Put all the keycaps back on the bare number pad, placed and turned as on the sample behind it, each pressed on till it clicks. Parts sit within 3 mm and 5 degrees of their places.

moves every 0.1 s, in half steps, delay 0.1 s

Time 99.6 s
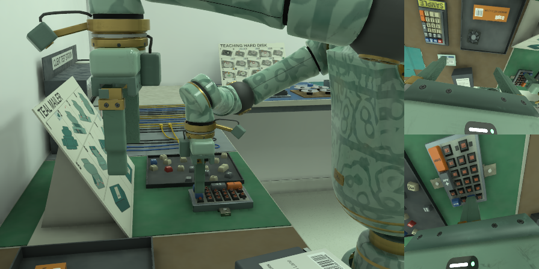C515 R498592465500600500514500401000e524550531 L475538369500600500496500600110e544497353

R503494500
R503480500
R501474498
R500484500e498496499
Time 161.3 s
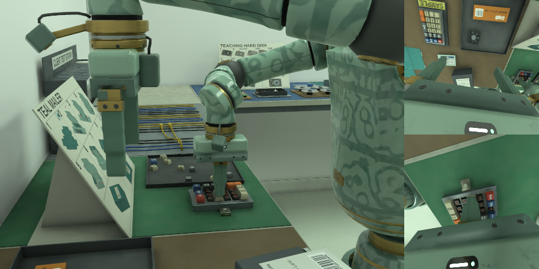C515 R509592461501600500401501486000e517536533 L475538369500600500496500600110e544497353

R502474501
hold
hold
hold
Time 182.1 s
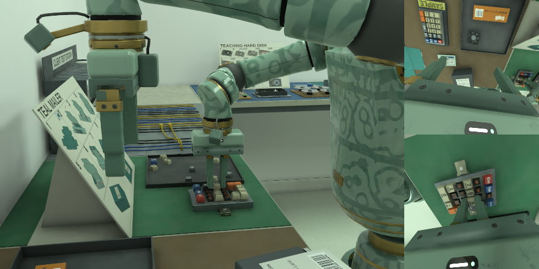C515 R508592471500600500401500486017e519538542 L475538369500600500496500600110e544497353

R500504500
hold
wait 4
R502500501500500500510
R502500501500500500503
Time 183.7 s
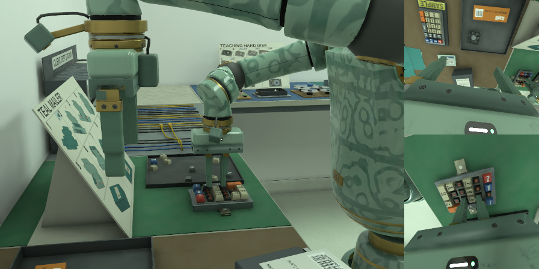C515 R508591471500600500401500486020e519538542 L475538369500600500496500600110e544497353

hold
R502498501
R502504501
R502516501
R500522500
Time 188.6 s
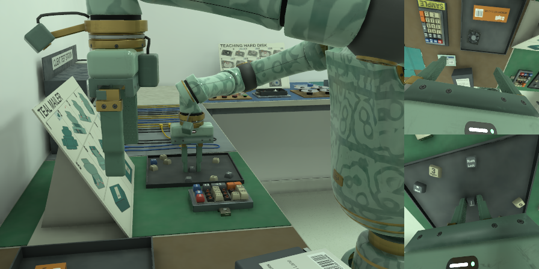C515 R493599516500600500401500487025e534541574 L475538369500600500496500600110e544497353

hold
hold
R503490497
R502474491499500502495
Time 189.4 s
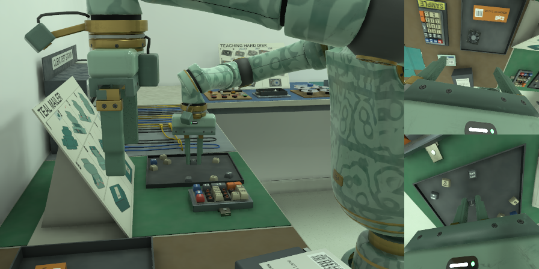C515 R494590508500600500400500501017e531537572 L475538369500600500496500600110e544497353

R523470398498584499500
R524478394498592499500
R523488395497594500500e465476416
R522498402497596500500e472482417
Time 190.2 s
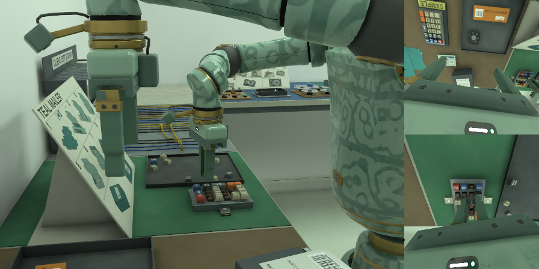C515 R502586469500600500470500595017e516526541 L475538369500600500496500600110e544497353

R505512483499526502500
R504508493
R501504498
R500502500
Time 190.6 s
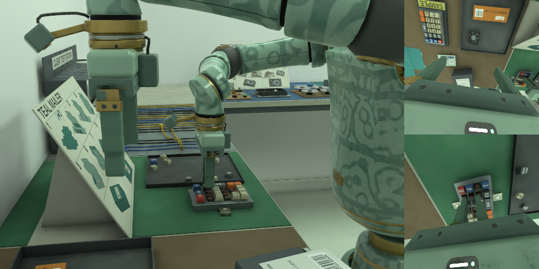C515 R503588466499600500486500599017e515526537 L475538369500600500496500600110e544497353

hold
hold
R502500501
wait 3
R500508500
R500516500
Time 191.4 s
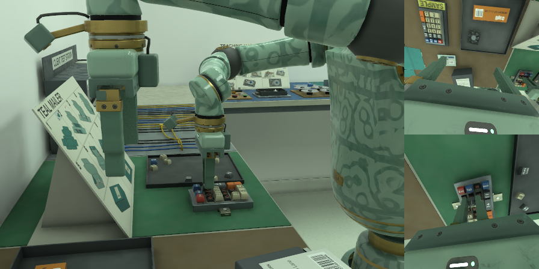C515 R503589466499600500486500599017e515526537 L475538369500600500496500600110e544497353

R503520500
R502516501
R500510500
R500504500
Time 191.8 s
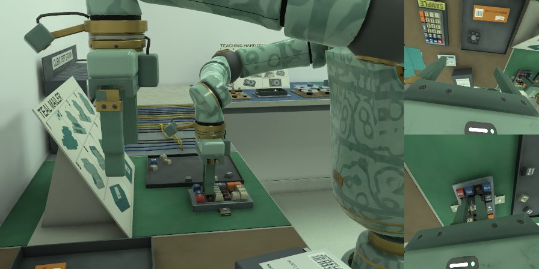C515 R503593466500600500486500599017e516529536 L475538369500600500496500600110e544497353

hold
hold
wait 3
R500500500500500500510
R500500500500500500503
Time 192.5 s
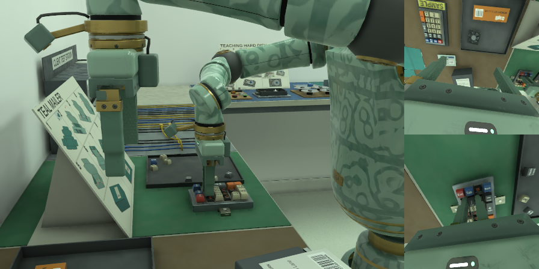C515 R503593466499600500486500599017e516529536 L475538369500600500496500600110e544497353

R503494500
R504486501
R504484501
hold
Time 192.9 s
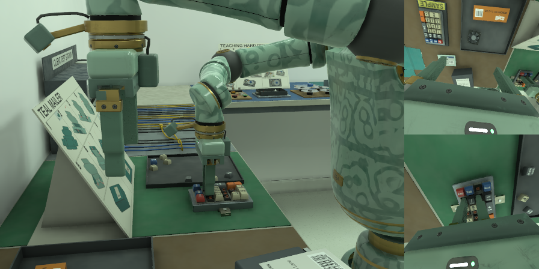C515 R503592466500600500486500599020e516528536 L475538369500600500496500600110e544497353

hold
R500500500
hold
R500498500500500500479
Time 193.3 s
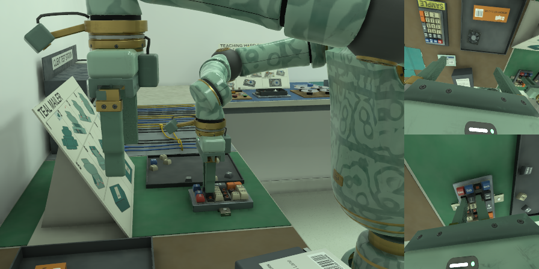C515 R503591466500600500486500599020e516528537 L475538369500600500496500600110e544497353

hold
hold
hold
R502506501
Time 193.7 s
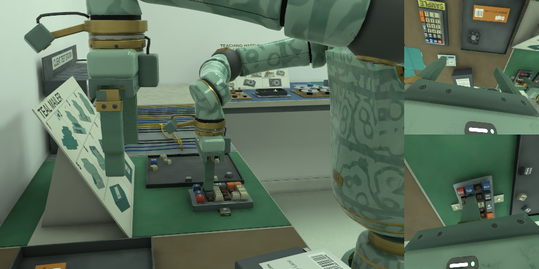C515 R503591466500600500486500599000e516528536 L475538369500600500496500600110e544497353

R502516501
R502522501
R501522498
R501524498
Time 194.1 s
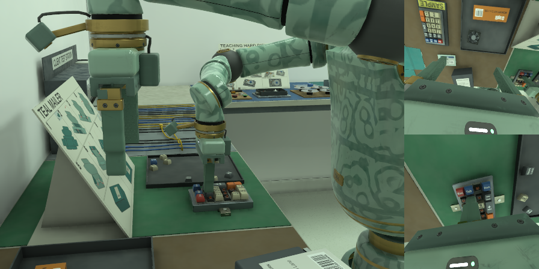C515 R503592466499600500486500599000e516529537 L475538369500600500496500600110e544497353

hold
R502518501
R502506501
R503494500
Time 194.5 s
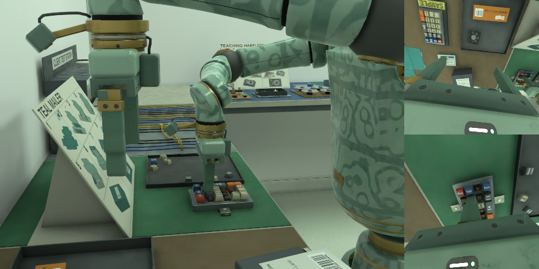C515 R503592466499600500486500599000e516529536 L475538369500600500496500600110e544497353

R501480498
R501474498
hold
R502496501
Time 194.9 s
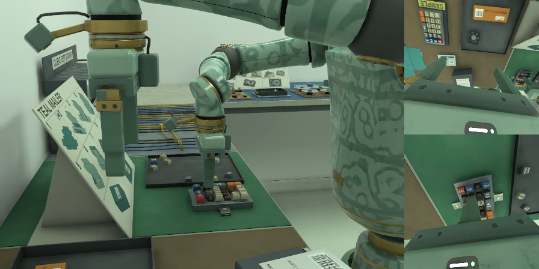C515 R503589466500600500486500599000e515526536 L475538369500600500496500600110e544497353

hold
hold
R495490514500500500525
R488482532500496500500
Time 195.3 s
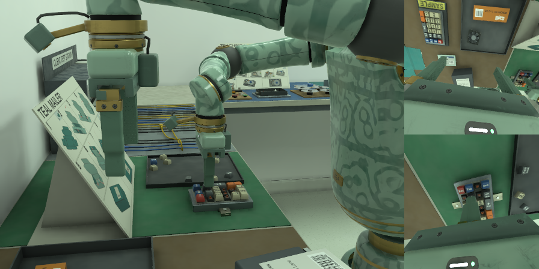C515 R503589466500600500486500599000e515526537 L475538369500600500496500600110e544497353

R483484546500480500500
R478490555500458500500
R478496558501432498500e513522552
R477500560501410498500
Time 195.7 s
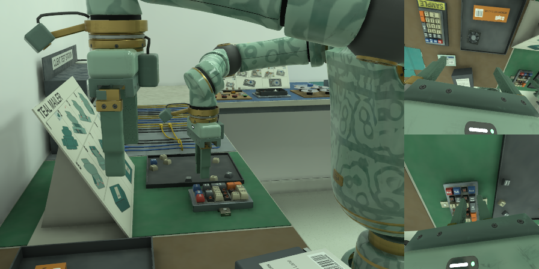C515 R499586476500600500465500594025e516525545 L475538369500600500496500600110e544497353

R477504560503398500500
R477508560502392501500
R478514555502398501500
R478520552502408501500
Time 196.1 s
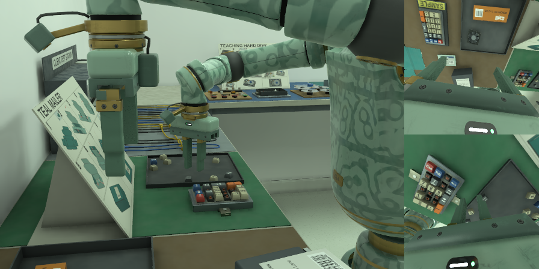C515 R494587489500600499411500545025e520531555 L475538369500600500496500600110e544497353

R484520539503432500500
R490520526503458500500e514526512
R497514513500480500500
R499510507
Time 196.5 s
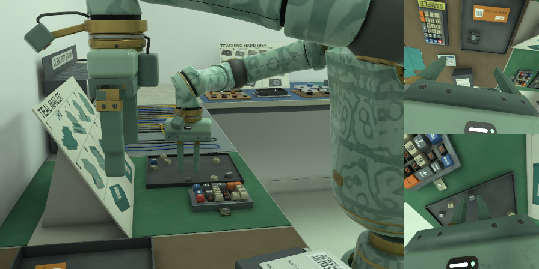C515 R491592496500600500400500503025e524537560 L475538369500600500496500600110e544497353

R500504503
R500502500
hold
hold
hold
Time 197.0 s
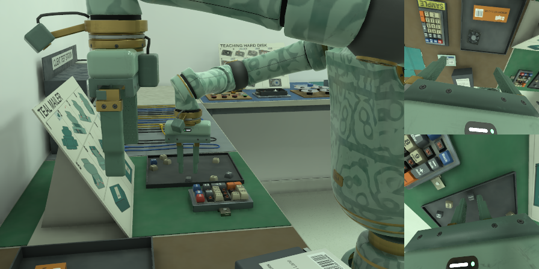C515 R491593497500600500400500503025e525538561 L475538369500600500496500600110e544497353

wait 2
R503508500
R503518500
R503524500
R500524500
R500518500
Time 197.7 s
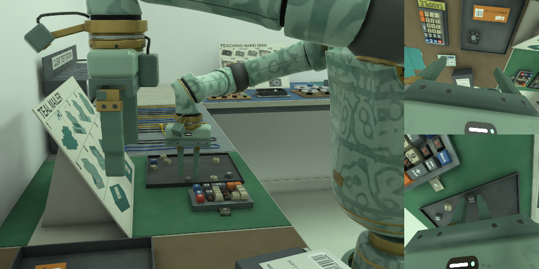C515 R491596497500600500400500503025e525540560 L475538369500600500496500600110e544497353

R500512500
hold
hold
hold
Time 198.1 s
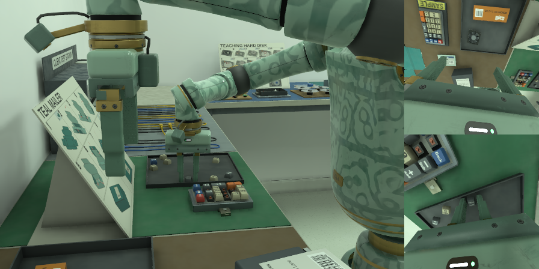C515 R491599497500600500400500503025e526542560 L475538369500600500496500600110e544497353

R502498501500500500488
hold
hold
hold
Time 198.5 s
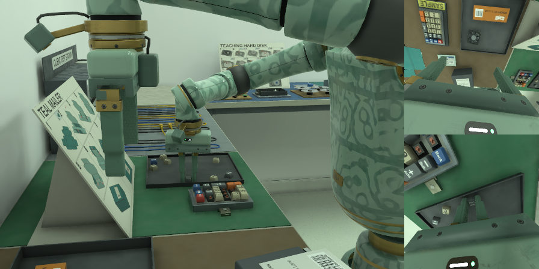C515 R491599497500600500400500503017e526542560 L475538369500600500496500600110e544497353

R503490497
R504472493500502500494
R510456477500512500500
R518446455500530500500
R524448436500554500500
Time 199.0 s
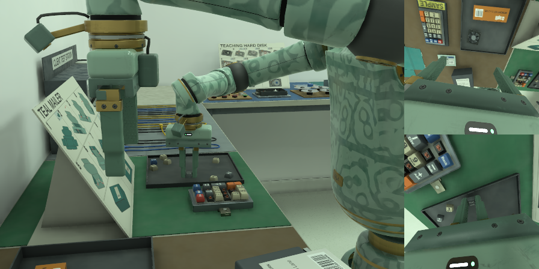C515 R492594495500600499400500506017e524539559 L475538369500600500496500600110e544497353

R529458424500580500500
R532472419498598499500
R532484416497608500500
R532496419497606500500e483474432
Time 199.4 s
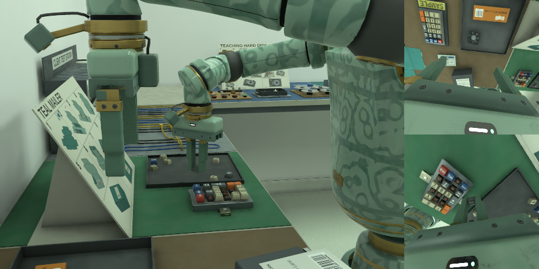C515 R497585479500600500417500556017e518529548 L475538369500600500496500600110e544497353

R527506427499598502500e490486435
R522512445497578500500
R515516465497554500500
R509516481499530502500
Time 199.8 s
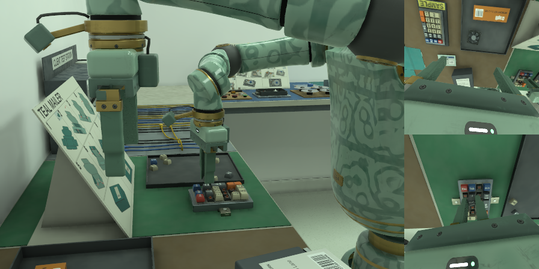C515 R503586464500600500473500596017e515525535 L475538369500600500496500600110e544497353

R504510490500512500500
R503506497
R503504500
hold
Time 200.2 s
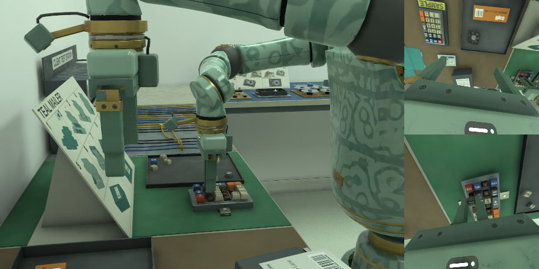C515 R504588461500600500486500599017e515526532 L475538369500600500496500600110e544497353

R500500500
hold
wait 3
R500506500
R500512500
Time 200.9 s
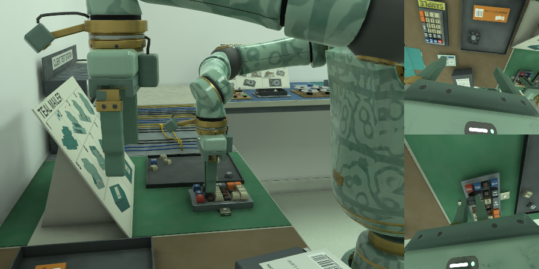C515 R504589461500600500486500599017e515526532 L475538369500600500496500600110e544497353

R500512500
R502510501
R502506501
R502504501
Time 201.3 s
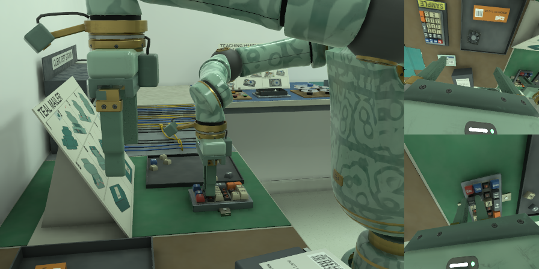C515 R504591461500600500486500599017e515528532 L475538369500600500496500600110e544497353

hold
hold
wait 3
R501498498500500500510
R501498498500500500503
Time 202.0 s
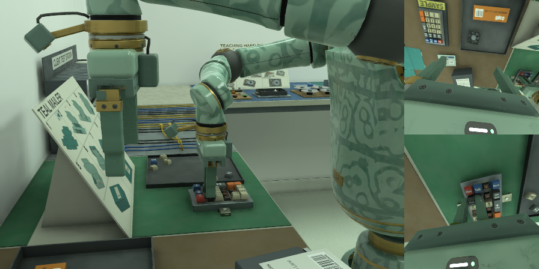C515 R504592461500600500486500599017e516528532 L475538369500600500496500600110e544497353

R500496500
R502492501
R503492500
hold
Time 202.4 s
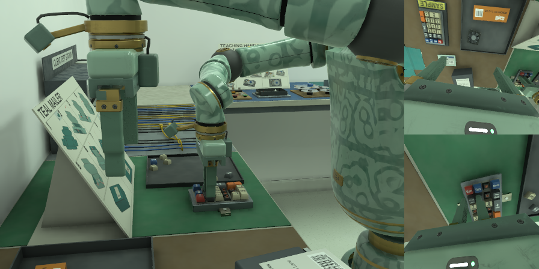C515 R504591461500600500486500599020e515527532 L475538369500600500496500600110e544497353

hold
hold
R500498500500500500479
hold
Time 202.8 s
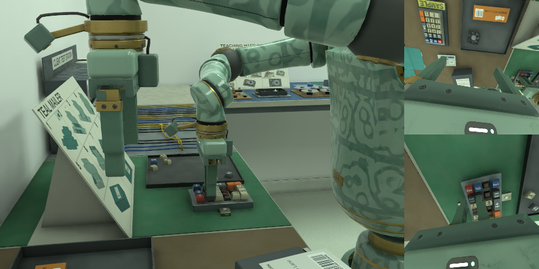C515 R504591461500600500486500599018e515527532 L475538369500600500496500600110e544497353

hold
hold
R502506501
R502516501
R502522501
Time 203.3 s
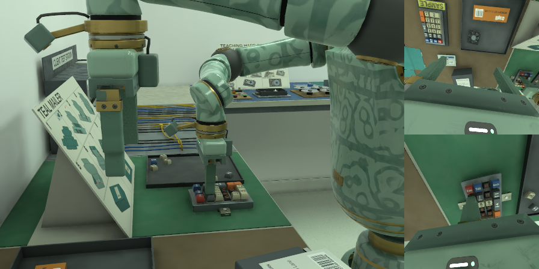C515 R504591461500600500486500599000e515527532 L475538369500600500496500600110e544497353

R500522500
R500524500500500500500
hold
R500516500
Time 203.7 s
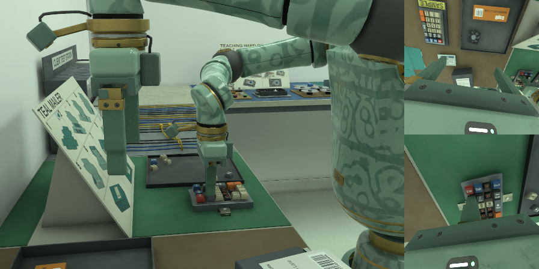C515 R504592461499600500486500599000e516528532 L475538369500600500496500600110e544497353

R502506501
R502492501
R500480500
R500474500
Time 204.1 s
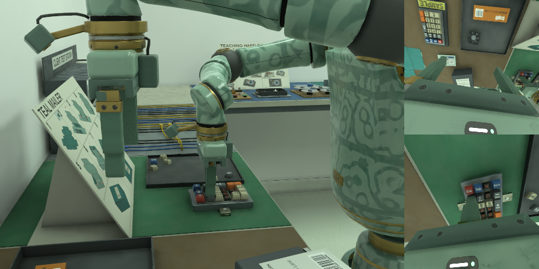C515 R504592461500600500486500599000e515528532 L475539369500600500496500600110e544497353

hold
hold
hold
hold
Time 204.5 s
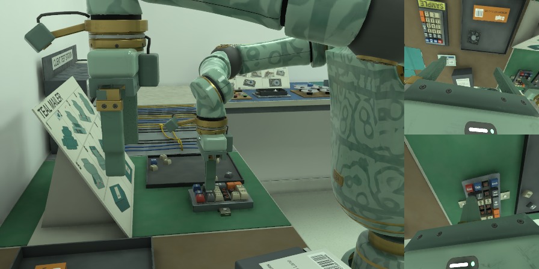C515 R504589461500600500486500599000e515525532 L475538369500600500496500600110e544497353

R507488514500500500525
R510478528500496500500
R512478540500480500500
R514484547500460500500
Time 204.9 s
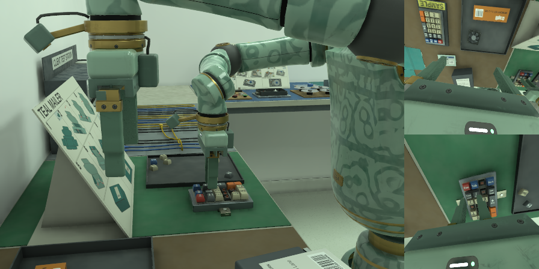C515 R505586464500600500485500599025e515524535 L475538369500600500496500600110e544497353

R517490553501434498500e509514553
R517494553503414500500e512524553
R517498553503404500500e515526553
R517500553503398500500e517526553
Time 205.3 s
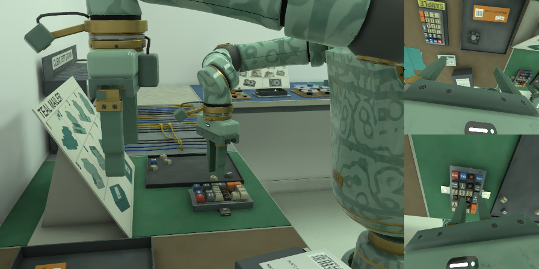C515 R508584474500600500444500583025e517526546 L475538369500600500496500600110e544497353

R519500554501398498500e522526551
R518502556501396498500e524528551
R516506554503398500500
R517508553502396501500
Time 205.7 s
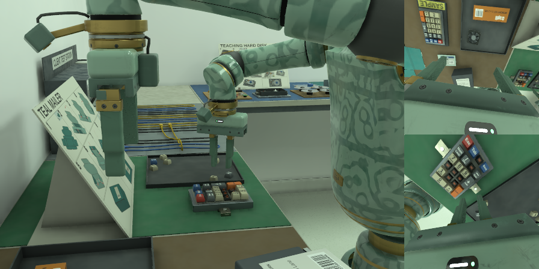C515 R511584484500600499405500532025e521532558 L475538369500600500496500600110e544497353

R516510551502396501500
R517514553503398500500e535534545
R516518551503404500500e538536542
R516520546503416500500e538532539
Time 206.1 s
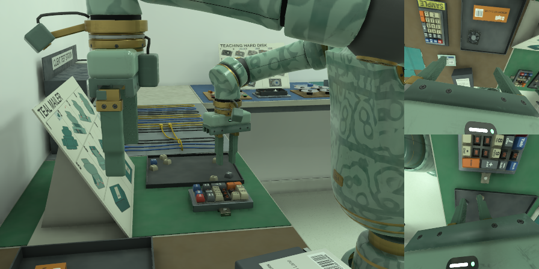C515 R515586497500600500414500450025e528538568 L475538369500600500496500600110e544497353

R512522535500438500500
R507520522500462500500
R505514512500482500500
R502510504
